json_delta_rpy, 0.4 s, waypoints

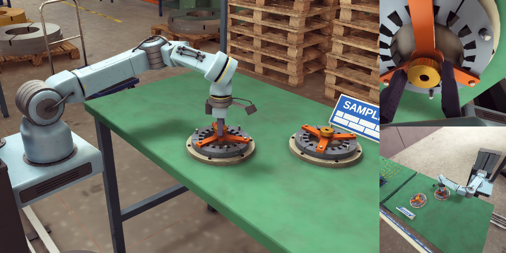R 433 -387 71, 1 0 -100, -79 -62 0, 48. Base. Camera -343 -1116 636, 59 66 -46, 74 -68 -2

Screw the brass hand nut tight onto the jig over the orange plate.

{"arm": {"position": {"x": 18.1, "y": -9.6, "z": 0.3}, "rotation": {"roll": -0.3, "pitch": -0.1, "yaw": 52.7}}, "base": {"forward": 0.1, "left": 0.0, "turn_left": 0.0}}
